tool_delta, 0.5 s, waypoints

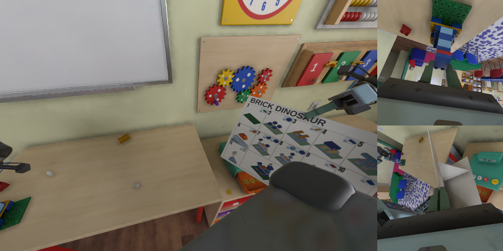R 400 244 340, -72 68 10, 56 50 67, 3. L -671 408 142, -64 70 -31, 42 -1 -91, 30. Base. Camera 564, 0 65 76, 100 0 0

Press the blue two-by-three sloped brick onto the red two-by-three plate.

R500500499501500500497 L501500501500500500513 B500500500
